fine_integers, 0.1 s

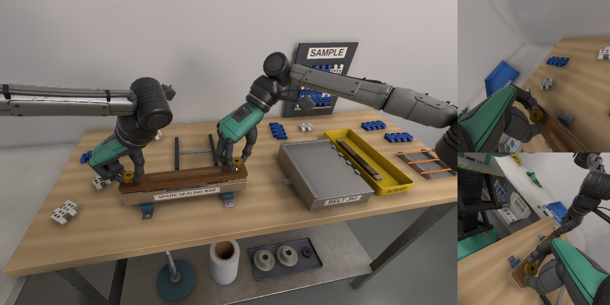R 514 -120 959, 0 1 -100, -34 94 0, 21, tips 14 26 124, 24 62 126, 5 63 126, -10 43 56, -22 42 51. L 517 129 949, 1 0 -100, -35 -94 0, 22, tips 14 -27 124, 23 -64 125, 6 -63 125, -10 -43 56, -22 -42 51. Base. Head -12 31. Camera 148 -17 1294, 76 -17 -63, -20 -98 3
51376,-11997,95940,-5459,30919,78,2111,1436,2642,12411,2383,6211,12575,542,6296,12582,-984,4294,5576,-2203,4213,5057,51700,12938,94931,30914,-5534,128,2150,1434,-2663,12392,2348,-6358,12526,594,-6268,12550,-973,-4299,5585,-2193,-4217,5074,0,0,0,-2019,5488

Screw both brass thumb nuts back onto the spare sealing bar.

51477,-12116,95501,-5460,30931,83,644,1573,4435,11923,2239,5440,12257,621,5365,12156,-995,4232,5604,-2134,4132,5125,51807,12837,94807,30897,-5566,114,690,1671,-4350,11907,2288,-5525,12324,557,-5436,12220,-988,-4281,5575,-2141,-4178,5102,-7,-8,-2,-2015,5490
